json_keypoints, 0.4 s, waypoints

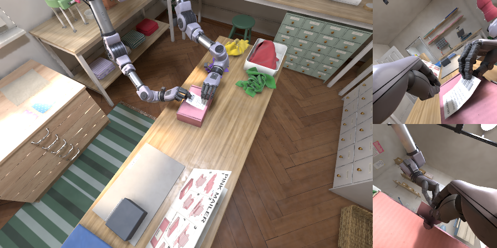R 562 -65 901, 70 61 -37, 28 25 93, 0, tips 16 42 124, 21 54 125, 5 52 125, -12 43 55, -28 40 51. L 634 -18 936, 24 -52 -82, -34 75 -57, 0, tips 14 -42 123, 21 -52 125, 5 -50 125, -11 -51 121, -29 -52 110. Base. Camera 1047 -452 1669, -40 30 -87, 62 78 -2
{"right": {"points": [477.9, -138.5, 946.4, 559.0, -67.9, 892.1, 564.7, -63.0, 910.7], "thumb": [15.5, 42.0, 123.8], "index": [21.1, 54.4, 124.5], "middle": [5.0, 52.2, 124.8], "ring": [-11.8, 43.4, 55.4], "little": [-27.7, 40.1, 50.7]}, "left": {"points": [606.1, 44.5, 1033.9, 631.1, -10.7, 929.9, 637.9, -25.7, 941.3], "thumb": [14.1, -41.8, 123.0], "index": [20.8, -51.6, 125.4], "middle": [5.0, -50.1, 125.4], "ring": [-11.1, -51.1, 121.4], "little": [-29.0, -51.7, 109.7]}, "base": [0.0, 0.0, 0.000]}

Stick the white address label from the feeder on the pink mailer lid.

{"right": {"points": [478.9, -137.9, 946.2, 559.9, -67.4, 891.7, 565.8, -62.4, 910.8], "thumb": [17.1, 50.2, 120.9], "index": [21.0, 50.7, 123.7], "middle": [5.0, 48.0, 123.2], "ring": [-11.6, 43.5, 55.3], "little": [-27.3, 39.4, 51.2]}, "left": {"points": [596.4, 38.2, 991.5, 621.1, -17.2, 887.5, 627.8, -32.2, 899.0], "thumb": [14.6, -43.7, 122.7], "index": [20.8, -48.6, 124.9], "middle": [5.0, -49.2, 124.7], "ring": [-11.5, -51.1, 121.4]}}
